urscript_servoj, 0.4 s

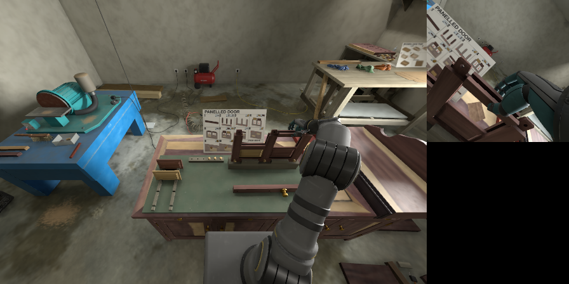R joints 25 32 -13 82 63 39 -75, 590 -238 305, 23 6 -97, 97 1 23, 19, tips 11 24 105, 19 56 105, 3 56 103. Torso joints 581. Base. Head 0 45. Camera 21 158 806, 71 0 -71, 0 -100 0
servoj([0.4370, 0.5672, -0.2269, 1.4263, 1.1018, 0.6893, -1.3046])
rq_move(194)
set_thumb([0.011, 0.024, 0.105])
set_index([0.019, 0.056, 0.105])
set_middle([0.003, 0.056, 0.103])
set_torso([0.581])
set_base([0.000, 0.000, 0.0000])
set_head([0.0009, 0.7860])

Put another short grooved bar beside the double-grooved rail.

servoj([0.3290, 0.7324, -0.3806, 1.1084, 0.7984, 0.9304, -0.8992])
rq_move(241)
set_thumb([0.012, 0.038, 0.101])
set_index([0.018, 0.049, 0.103])
set_middle([0.003, 0.049, 0.101])
set_base([0.000, 0.000, 0.0001])
